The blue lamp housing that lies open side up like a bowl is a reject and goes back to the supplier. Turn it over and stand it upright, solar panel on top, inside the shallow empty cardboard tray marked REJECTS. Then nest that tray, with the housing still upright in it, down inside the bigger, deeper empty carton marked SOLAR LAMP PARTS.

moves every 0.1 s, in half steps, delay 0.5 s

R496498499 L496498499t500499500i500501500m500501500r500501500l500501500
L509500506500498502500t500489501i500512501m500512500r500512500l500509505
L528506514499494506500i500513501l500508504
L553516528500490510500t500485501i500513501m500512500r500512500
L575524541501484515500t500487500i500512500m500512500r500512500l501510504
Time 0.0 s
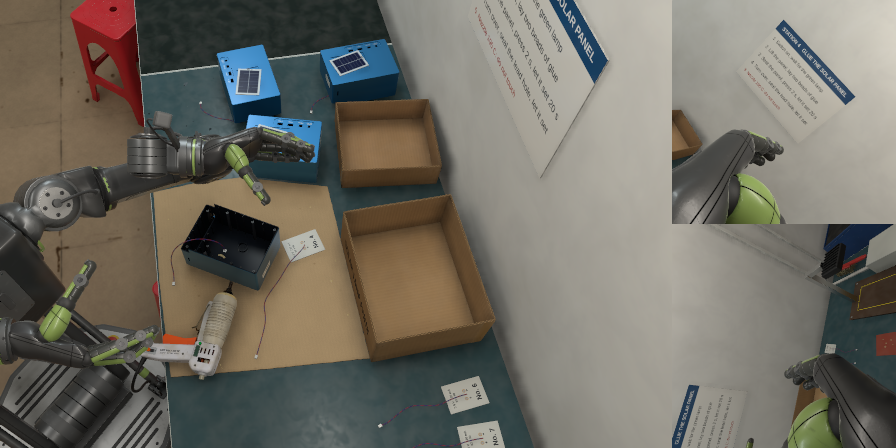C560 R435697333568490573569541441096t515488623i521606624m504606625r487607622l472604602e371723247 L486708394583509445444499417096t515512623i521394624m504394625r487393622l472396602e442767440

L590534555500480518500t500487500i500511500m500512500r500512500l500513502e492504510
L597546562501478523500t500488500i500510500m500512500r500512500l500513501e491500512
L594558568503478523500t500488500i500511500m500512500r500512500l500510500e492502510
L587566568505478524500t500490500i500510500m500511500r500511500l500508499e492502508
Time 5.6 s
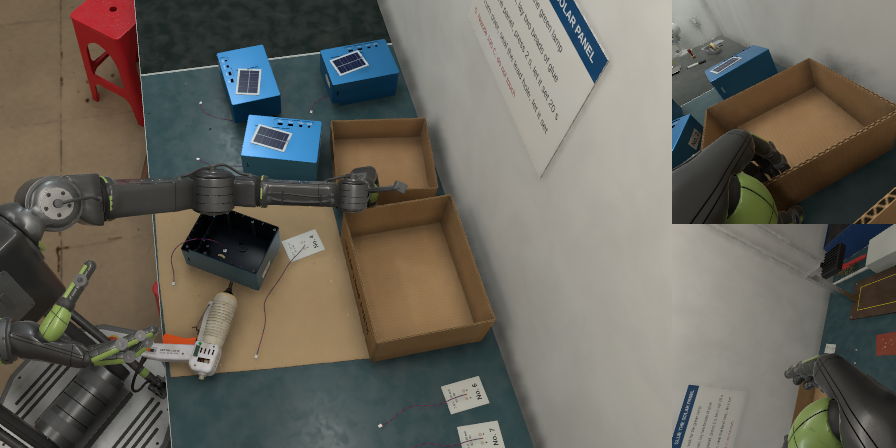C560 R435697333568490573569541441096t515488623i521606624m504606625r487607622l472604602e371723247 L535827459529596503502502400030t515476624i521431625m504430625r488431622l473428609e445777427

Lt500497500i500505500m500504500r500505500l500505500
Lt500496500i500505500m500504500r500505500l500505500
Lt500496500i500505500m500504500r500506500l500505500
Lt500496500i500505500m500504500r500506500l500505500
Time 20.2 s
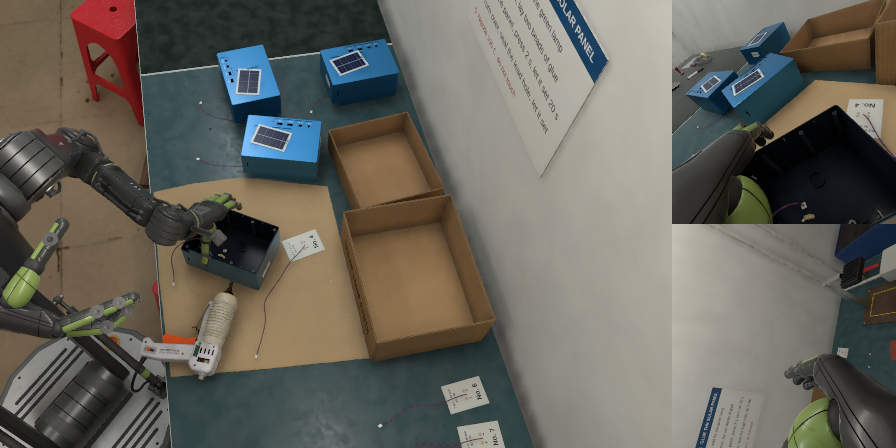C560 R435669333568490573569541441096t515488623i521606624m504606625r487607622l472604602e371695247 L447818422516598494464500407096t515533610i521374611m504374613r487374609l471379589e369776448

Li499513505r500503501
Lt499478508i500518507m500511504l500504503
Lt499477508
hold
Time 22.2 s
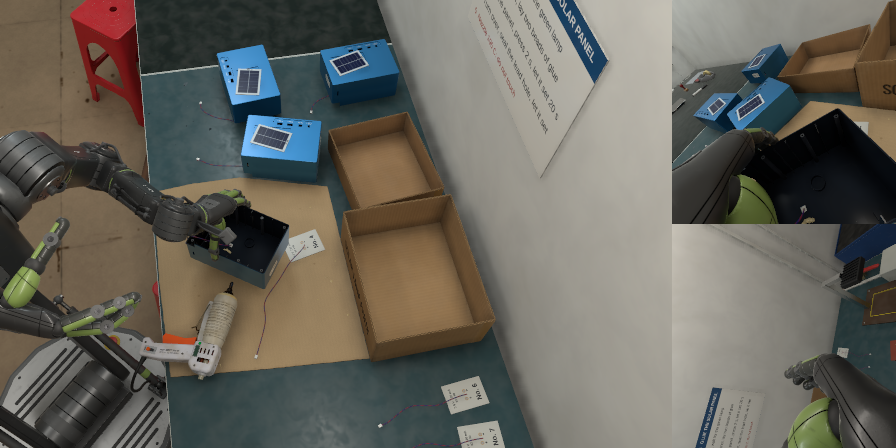C560 R435669333568490573569541441096t515488623i521606624m504606625r487607622l472604602e371695247 L454802418514599498460504408096t515524617i521382617m504382619r488382615l472392599e380783439

L546468410547538518500e562486448
L537478414547538520500e553484464
L530490417547538520500t496482506i500519507l500500501e545484473
L526500418547538520500
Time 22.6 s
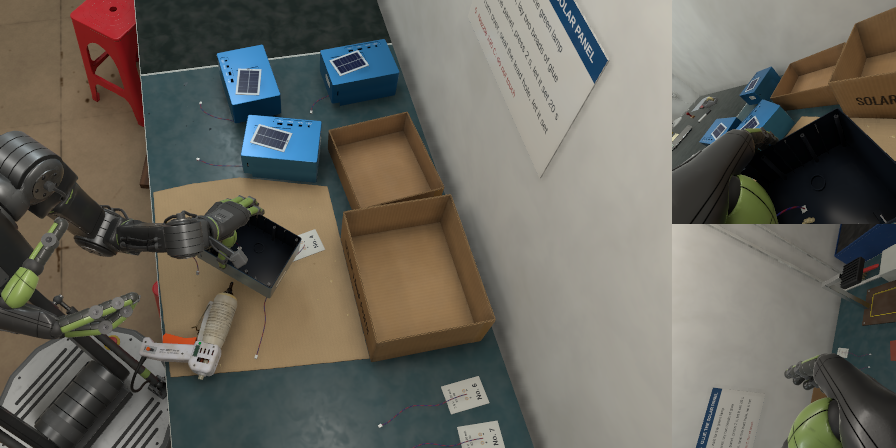C560 R434669333568490573569541441096t515488623i521606624m504606625r487607622l472604602e371695247 L462794408508599511450513415096t515524617i521382617m504382619r488382615l472392599e389794407

L520508418547538520500
L516514418547538520500
L510522418547538520500
L506528417545538520500
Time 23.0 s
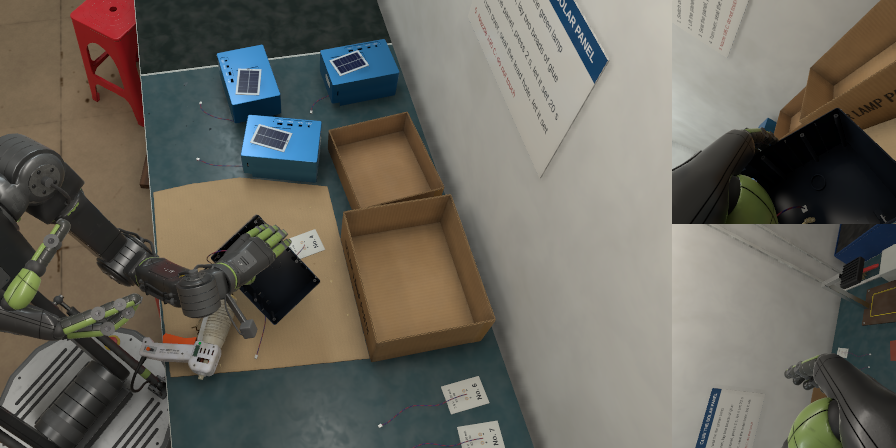C560 R435669332568490573569541441096t515488623i521606624m504606625r487607622l472604602e371695247 L473787390501590544426530440096t515524617i521382617m504382619r488382615l472392599e403792394

L504534415545538520500
L502538415545538520500
L498544414543536520500t497482506i499519507m500511503r500505502l499500500
L496544415539532517500
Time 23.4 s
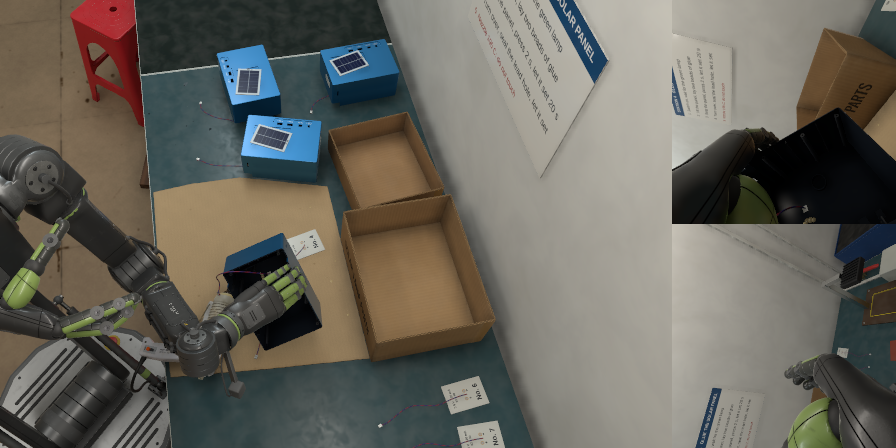C560 R435669332568490573569541441096t515488623i521606624m504606625r487607622l472604602e371695247 L478788373504569573409532475096t515524617i522382617m504382619r488382615l472393600e410789388

L496540423532526513500
L495534438522520511500e509482459
L496526454515514507500e519480471
L498518471511508505500e519484480
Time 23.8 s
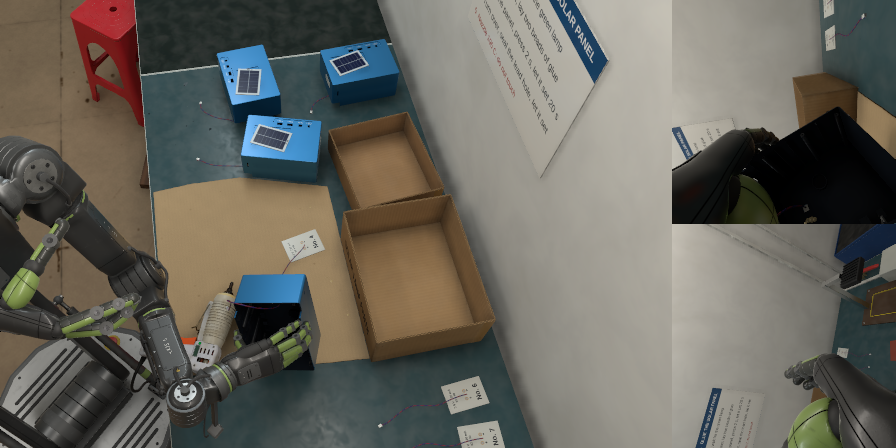C560 R435669332568490573569541441096t515488623i521606624m504606625r487607622l472604602e371695247 L481795355519541589403520511096t515524617i522382617m505383619r488382615l472393600e411787381

L499508487505504503500e511490488
hold
L498496502t496483506r501505502
hold
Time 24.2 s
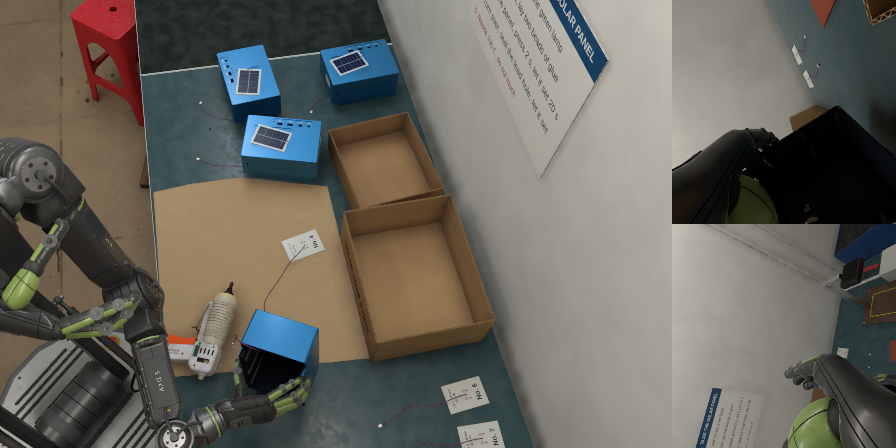C560 R435669332568490573569541441096t515488623i521606624m504606625r487607622l472604602e371695247 L481803338534521592406504534096t516524617i522382617m504383619r488382615l472393601e412784371

hold
hold
L500498502
hold
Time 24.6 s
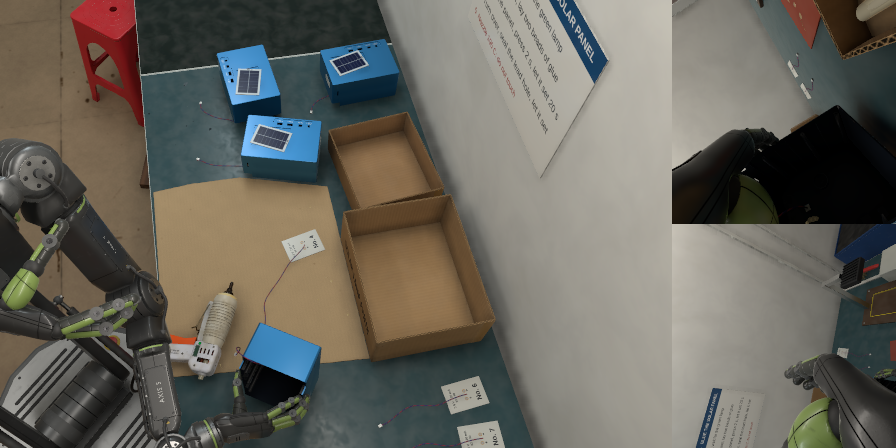C560 R435669332568490573569541441096t515488623i521606624m504606625r487607622l472604602e371695247 L481805334537517591407500537096t516525617i522382617m504383619r488382615l471393601e414781369

hold
hold
hold
hold
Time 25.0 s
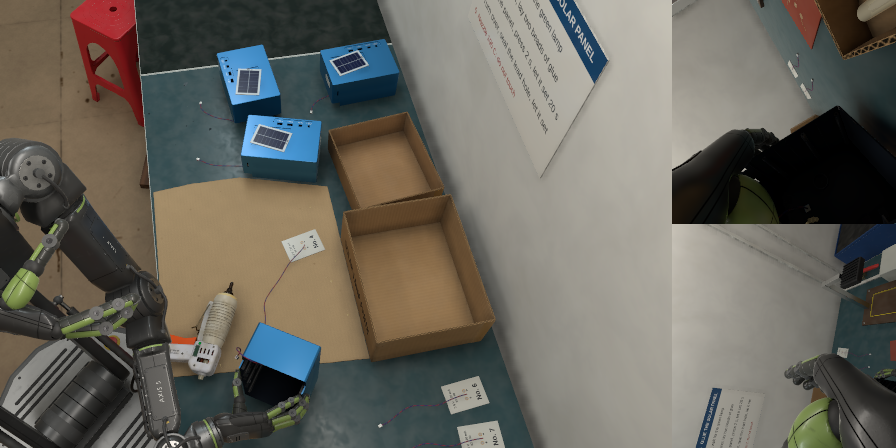C560 R435669332568490573569541441096t515488623i521606624m504606625r487607622l472604602e371695247 L481805334537518591407500537096t516525617i522383618m505383620r488383615l471393601e414782369

Lt495483505i499518506m499510502r501505502
hold
hold
Lr501506503
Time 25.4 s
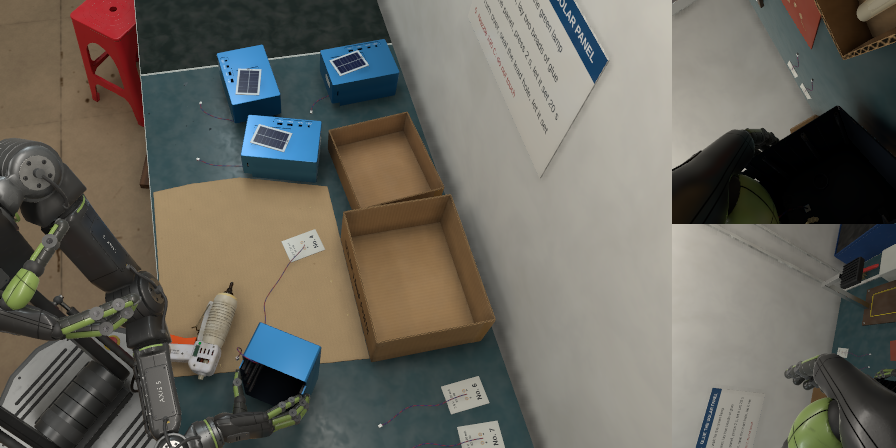C560 R435669332568490573569541441096t515488623i521606624m504606625r487607622l472604602e371695247 L481806334537518591407500537096t516525617i522383618m505383620r488383615l471393601e414782369

hold
L498498502
Lr501508503
hold
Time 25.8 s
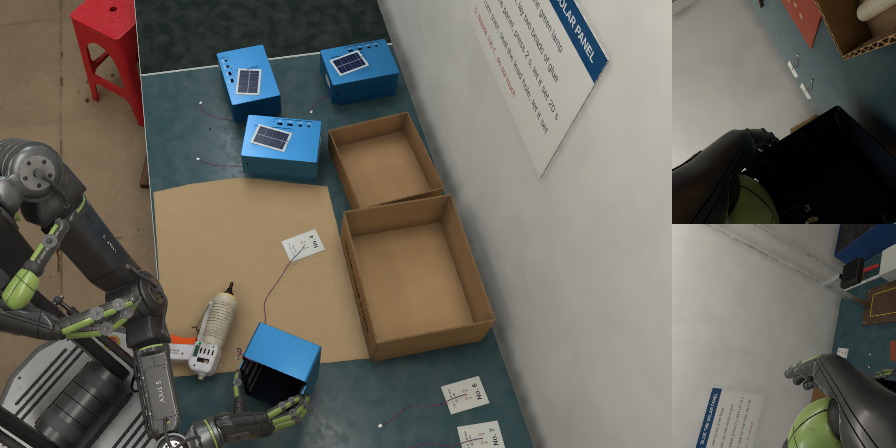C560 R435669332568490573569541441096t515488623i521606624m504606625r487607622l472604602e371695247 L481806334537518591407500537096t516524617i522382617m504383620r488383615l471393601e414782369

L498508502502500498500
L498520502505500497500t493485505i500519507r501508503
L498526500505500497500e505492487
L498526500505500497500e509490486
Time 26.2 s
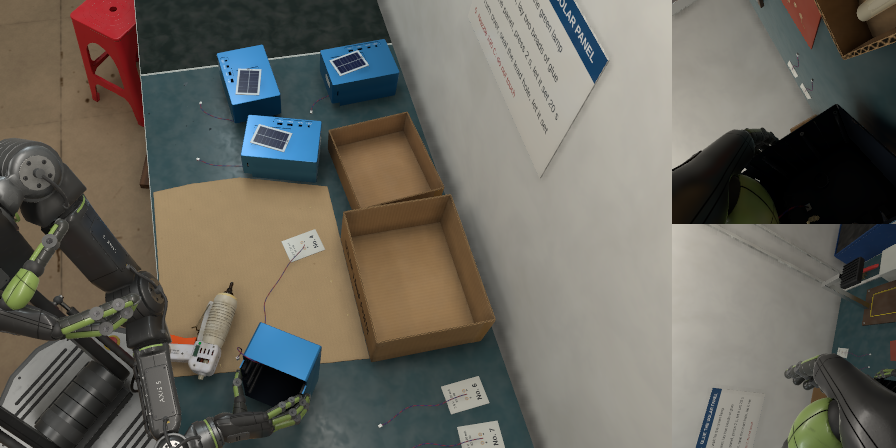C560 R435669332568490573569541441096t515488623i521606624m504606625r487607622l472604602e371695247 L481806334537518591407500537096t516524617i522382617m504383619r488382616l471393601e414782369

L500516502e506492491
hold
hold
Lt498484505
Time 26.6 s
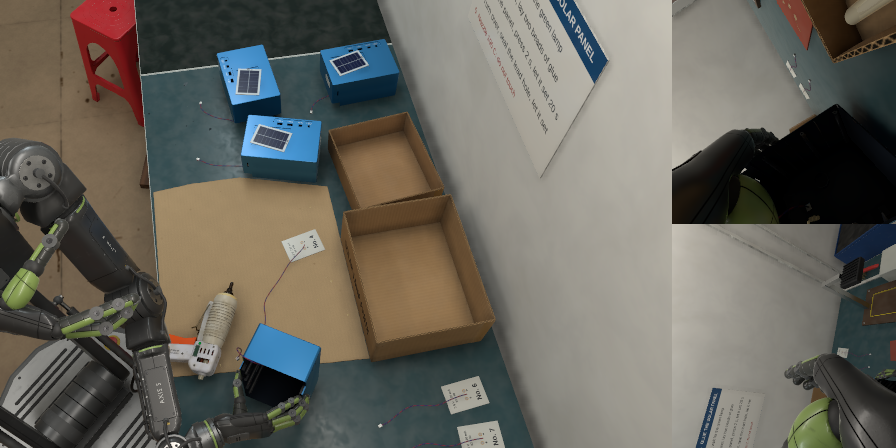C560 R435669332568490573569541441096t515488623i521606624m504606625r487607622l472604602e371695247 L481808334537516592407500537096t516524617i522382617m504383619r488383616l471393601e413781368

hold
hold
Lt499485505
hold
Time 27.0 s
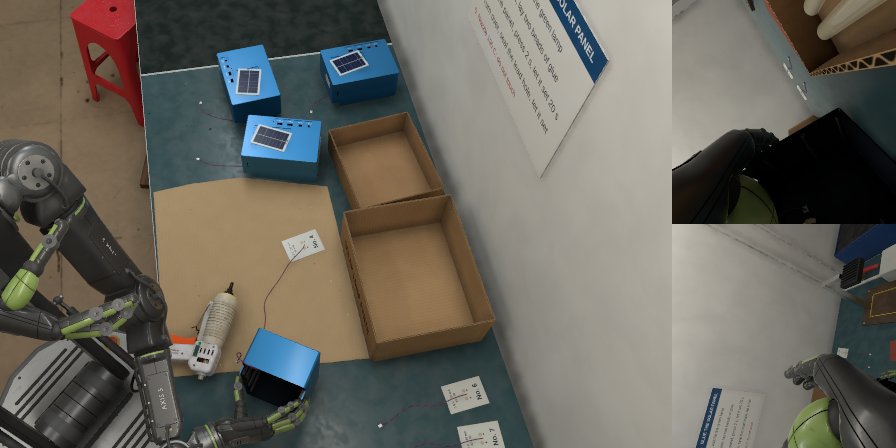C560 R434669332568490573569541441096t515488623i521606624m504606625r487607622l472604602e371695247 L481812334537513592407500537096t513525617i522383618m504383620r488382616l471393601e415780366

hold
Lt500485505i499519507r500509503
hold
hold
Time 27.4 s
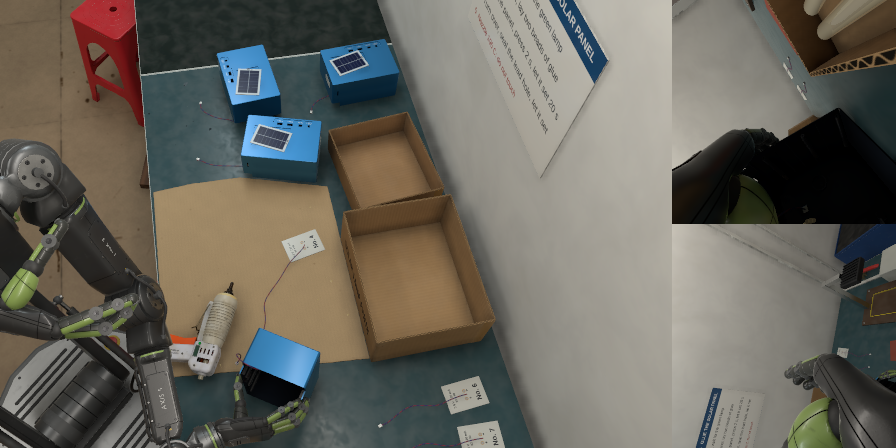C560 R434669332568490573569541441096t515488623i521606624m504606625r487607622l472604602e371695247 L481812334537514592407500537096t513524617i522382618m504383619r488382616l471393601e415780366

hold
Lt501486505r501508503
hold
hold
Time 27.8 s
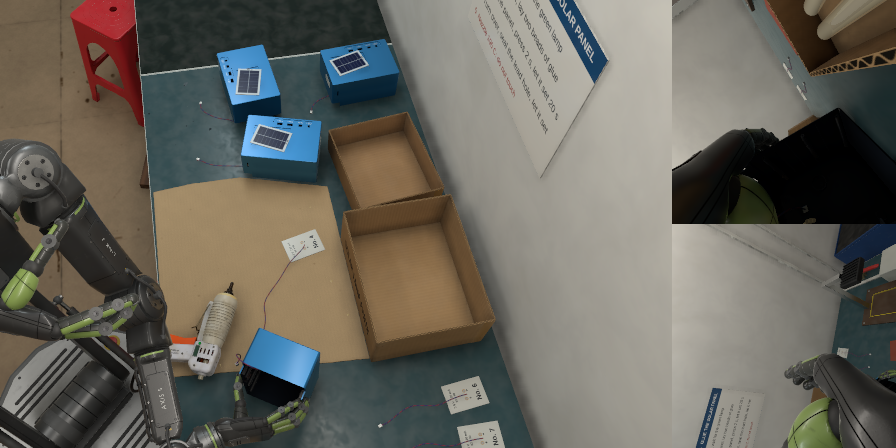C560 R434669332568490573569541441096t515488623i521606624m504606625r487607622l472604602e371695247 L481812334537514592407500537096t513524617i522382618m504383619r488382616l471393601e415780366

hold
hold
hold
Rt500502501i500498501m500498500r500498500l500498501 Li499517506m500510502r500507503
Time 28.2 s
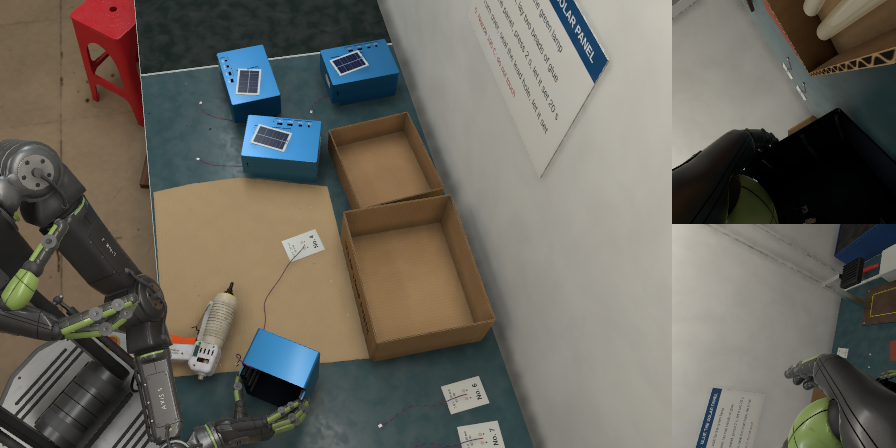C560 R434669332568490573569541441096t515488623i521606624m504606625r487607622l472604602e371695247 L481812334537514592407500537096t514524617i521382618m503383619r487382616l471393601e415780366

Rt500512501i500488501m500488500r500488500l500491505 Lt498494503i500507503m500504501r500503501
Rt500511501l500492504 Lt500501500i500499500m500499500r500499500
Rt500513500i500488500m500488500r500489500l501493503 Lt501502498i500498498m500497498r500497498l500497498
Rt500511500i500489500m500488500r500488500l501489503 Lt506504497i500496497m500496497r500497497l500496497
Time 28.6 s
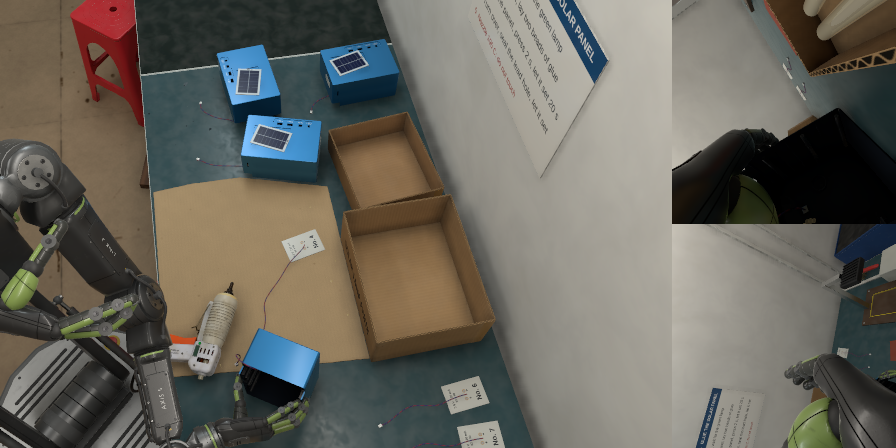C560 R434669332568490573569541441096t515488623i521606624m504606625r487607622l472604602e371695247 L481812334537514592407500537096t514525617i521382618m503383619r487383616l471393601e415780366

Rt500513500i500488500m500488500r500488500l500487502 Lt502508492i500489489m500490490r501492493l498484485
Rt500514500i500488500m500488500r500488500l499488501 Lt500509490l499486487
Rt500512500i500489500m500488500r500488500l499493499 Lt498504495i500494494r500492494
Rt500510500i500488500m500488500r500488500l500493499 Lt499501498i500500499m501498498r500496496
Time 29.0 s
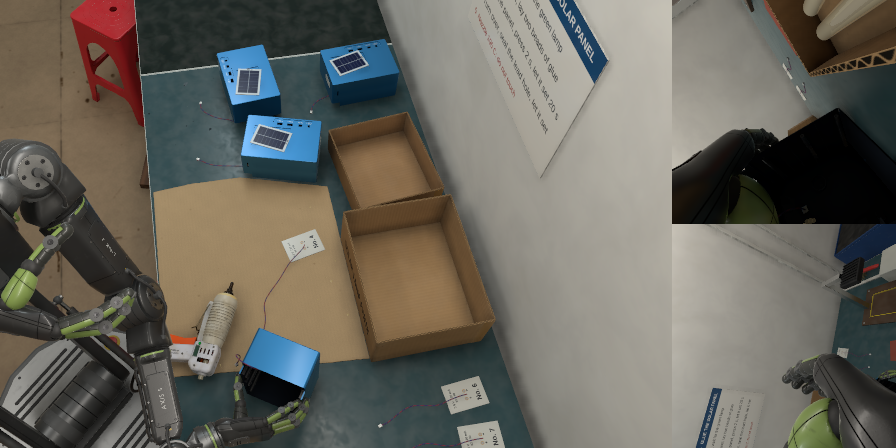C560 R434669332568490573569541441083t515497624i521595626m504597625r488597622l472597606e371695247 L481812334537514592407500537096t513526616i521381617m503382619r487382615l471393601e415780366

Rt500509500i500488500m500488500r500488500l500490499 Lt500499501r500498498l499497497
Rt500509500i500487500m500488500r500488500l500489500 Li500501501
Rt500510500i500494500m500493500r500495500l500490500
Rt500508500i500495500m500494500r500494500l500495500
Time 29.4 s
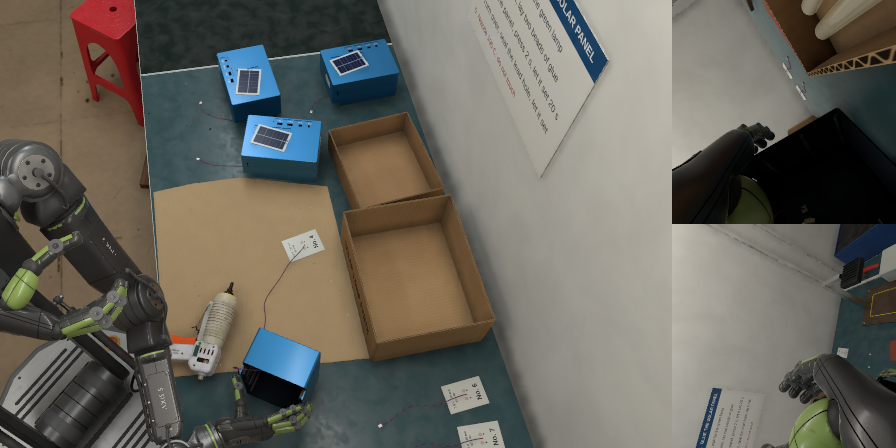C560 R435669332568490573569541441055t515512624i521581626m504583625r488583622l473581610e371695247 L481812334537513592407500537096t516534609i521372608m503373611r488374609l471381591e415780366

Rt500504500l500497500
Rt500500499m500499500
Rt500506498i500495499m500497499
Rt500502500i500499500m500499500
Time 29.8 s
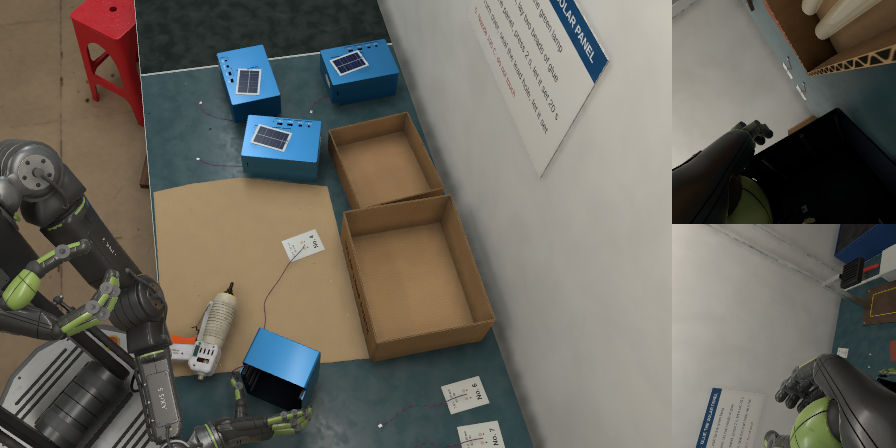C560 R434669332568490573569541441028t515524624i521567626m504568626r488568622l472570609e371695247 L481812334537513592407500537096t515535607i521372608m504371609r488370606l470377586e415780366

hold
Ri500502500
hold
hold
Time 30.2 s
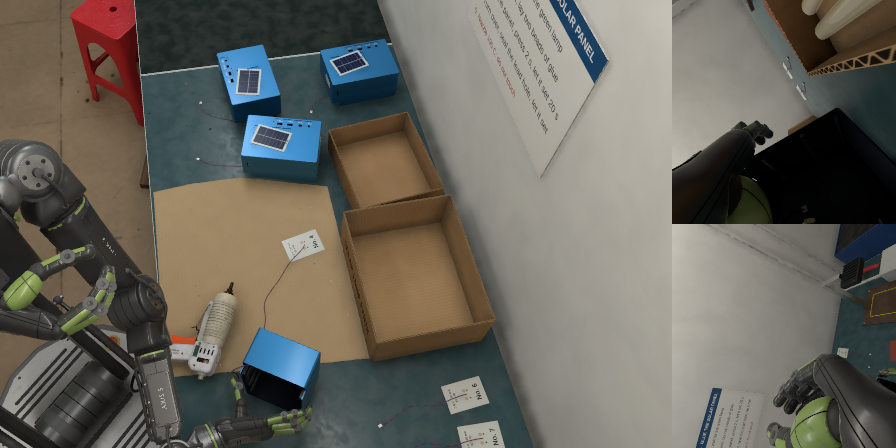C560 R434669332568490573569541441016t515531624i521562626m504562626r488563622l472564609e371695247 L481812334537513592407500537096t515535608i521371608m504371609r488370606l470377586e415780366

L493492486
L484484468498500502500e504482472
L486460462484500507500e521480486
L491434467466498513500e533484509
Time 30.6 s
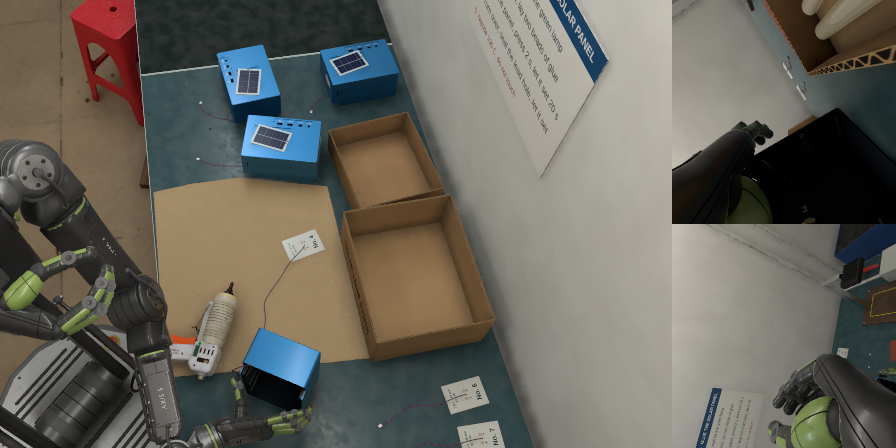C560 R434669332568490573569541441013t515533624i521561626m504561626r488562622l472564609e371695247 L481812334537513592407500537096t515535608i521371608m504371609r488370606l470377586e415780366

L500414482448498521500e537492528
L507402497435498527500
R504506509496498501500 L519404516428496529500
R515518514489496502500 L529414535424498528500
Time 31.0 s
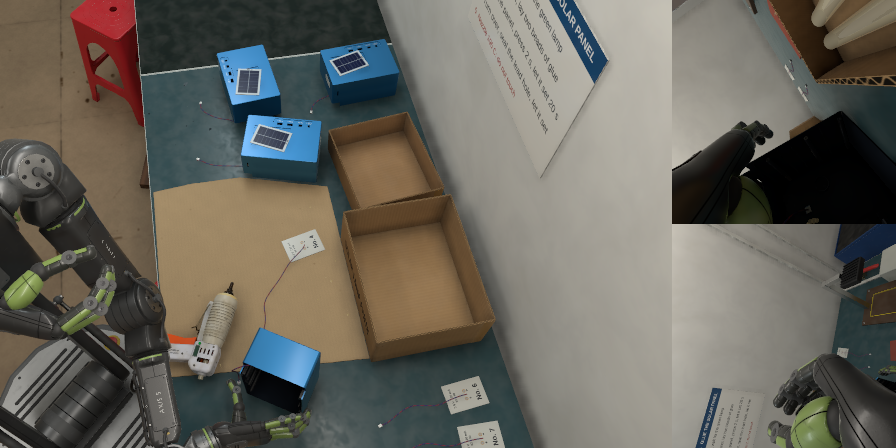C560 R435669332568490573569541441014t515533624i521561625m504561626r488562622l472564609e371695247 L480811331537514592407500537096t515535608i521371608m504371609r488370606l470377586e415779363

R535534520479494502500 L536432553422498530500
R549550529471492502500 L537448563422498530500e512510558
R560566536463488502500 L536464571422498530500e515508573
R567582539456486505500 L534478577422498530500e500514574
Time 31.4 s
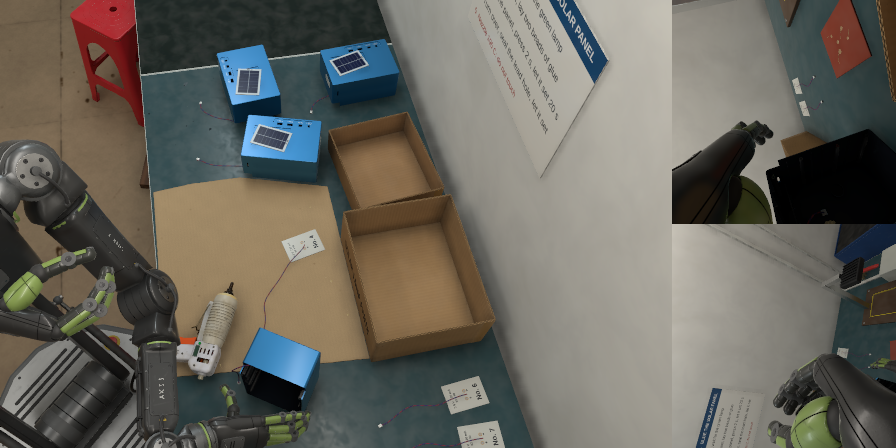C560 R434669332568490573569541441014t515533624i521561625m504561626r488562622l472564609e371695247 L479795326532550581407500537096t515535608i521371608m504371609r488370606l470377586e422777369

R568592537452484504500 L530494580422500530500
R562598534451482501500 L525508581422500530500
R557604529449480501500 L519528580422498530500
R554606526447480499500 L514550577422498530500
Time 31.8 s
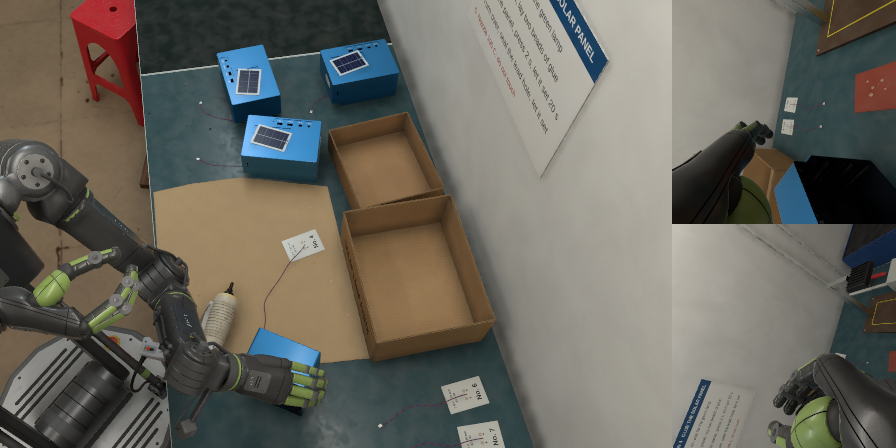C560 R441677336565501576572533439014t515533624i521561625m504561626r488562622l472564609e374696249 L485782334514591539407499536096t515535608i521371608m504371609r488370606l470377586e425779380

R549610521447480499500 L504570564422498530500
R544612516447478499500 L498582547422500530500e462520522
R539614510446476496500e523504534 L493588525422500530500e473512521
R536616506442474493500e524502538 L489590512422498530500e489504514
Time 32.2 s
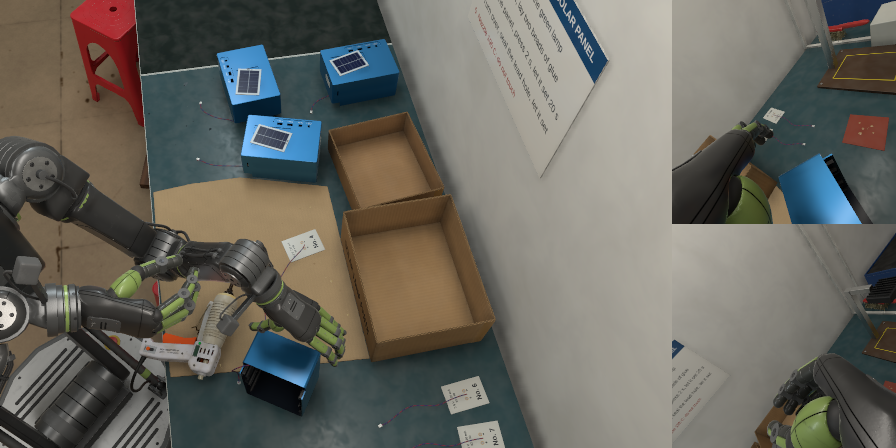C560 R456698345555530578579514440014t515533624i521561625m504561626r488562622l472564609e380699255 L492781349492598481407500537096t515535608i521371608m504371609r488370606l470377586e422783394

R531616501440472493500 L485582501430498528500e506496499
R528618496440470493500e525536534 L487572495442498524500e526490493
R525614489440468493500e523568526 L488554491455500517500
R520608484440468493500e520576523 L491536494469500512500
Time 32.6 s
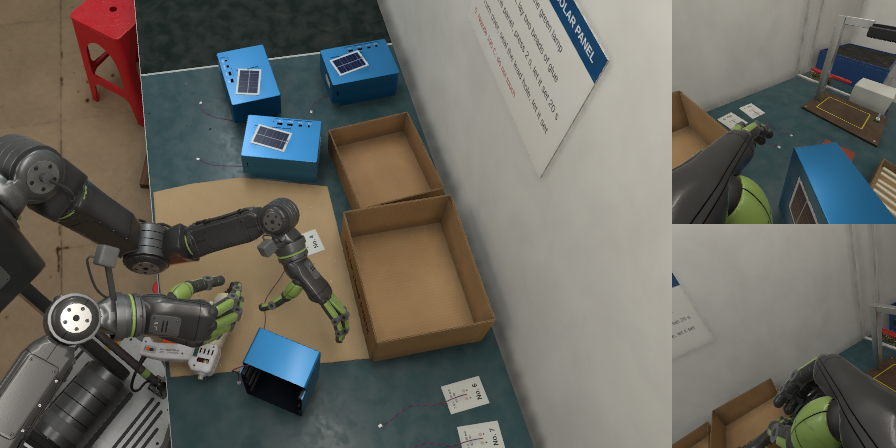C560 R466723350543559569588491453014t515533624i521561625m504561626r488562622l472564609e386701262 L493794361473568431407500537096t515535608i521371608m504371609r488370606l470377586e413788399

R514592483446470492500e514560519 L493518496484500507500
R509574486455474492500e507554516 L494506499495500503500
R507552487467480493500e505542513
R502534490477486495500e502526509
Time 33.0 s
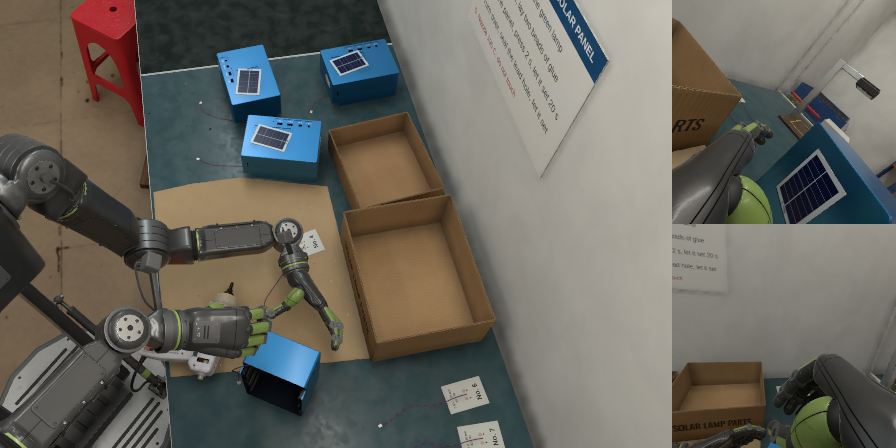C560 R474750350534582545594471481014t515533624i521561625m504561626r488562622l472564609e391704269 L491810361465518408407500536096t515535608i521371608m504371609r488370606l470377586e413788400

R501520494486492497500e501514506
Re501506504
hold
hold
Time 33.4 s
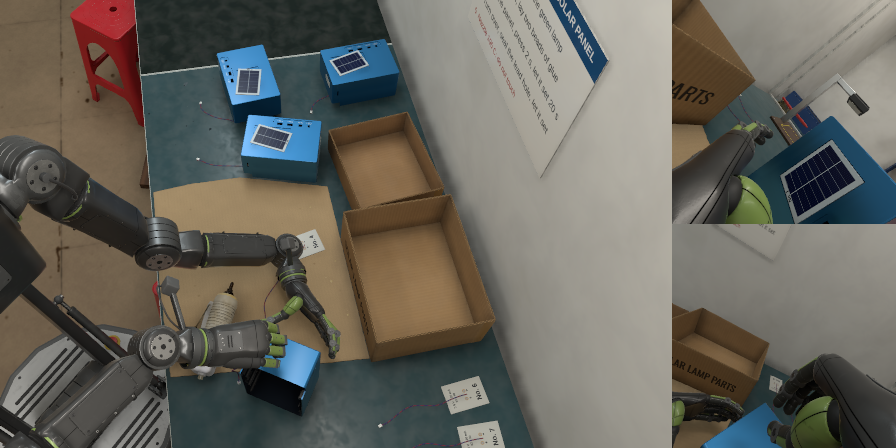C560 R478769346531593521593466512014t515533624i521561625m504561626r488562622l472564609e393718273 L490815360464502407407500536096t515535608i521371608m504371609r488370606l470377586e418786400

hold
hold
R496498499 L497498497
R494496499 L497496497
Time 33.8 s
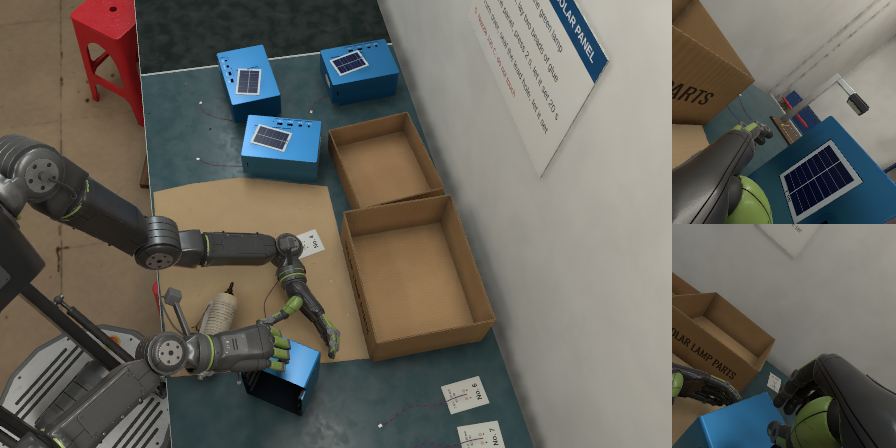C560 R479777344533594509590465526014t515533624i521561625m504561626r488562622l472564609e393722274 L490815361464502407407500536096t515535608i521371608m504371609r488370606l470377586e418785400

L497496497
hold
hold
R498500502
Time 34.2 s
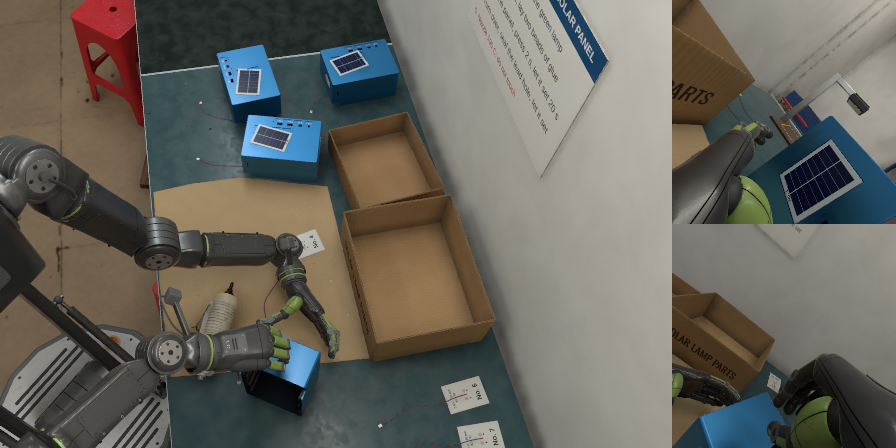C560 R479776344533594509590465525014t515533624i521561625m504561626r488562622l472564609e393722274 L490815361464502407407500536096t515535608i521371608m504371609r488370606l470377586e418786400

R505514507e505524515
R514530511e502548521 L497496497
R517542514e503564531 L491494484
R517546514500500500500e499570534 L486494468502500500500
R508540508e494558525 L486494462504500499500
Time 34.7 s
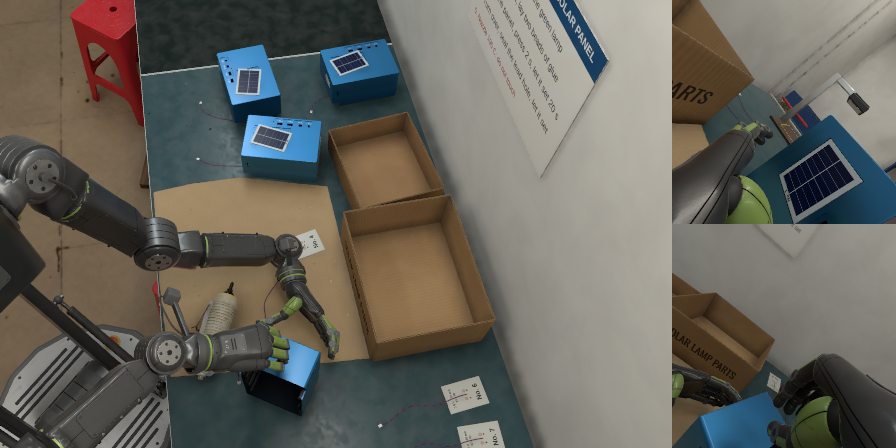C560 R479776344533594509590465525014t515533624i521561625m504561626r488562622l472564609e393722273 L490815360464502407407500536096t515535608i521371608m504371609r488370606l470377586e418786400

R500530500e495540515 L487494464
R497514497e498520508 L490496479
R497510497t500497501e501510506 L495496493500498500500
Rt500495501e501504504
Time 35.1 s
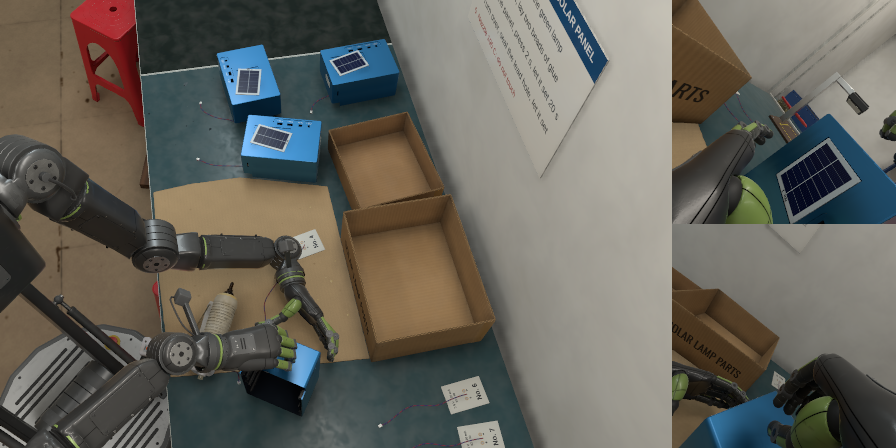C560 R482784347533594509590466525014t515533624i521561625m504561626r488562622l472564609e394730277 L489815358464502407407500536096t515535608i521371608m504371609r488370606l470377586e417786399

Rt500493502
Rt500492502 Lt500498502i500503503m500503503r500504503l501504504
Rt500491503 Lt500491508i500512509m500511509r500513510l502511511
Rt500490503 L498498500t500488509i500512509m500512509l502512511
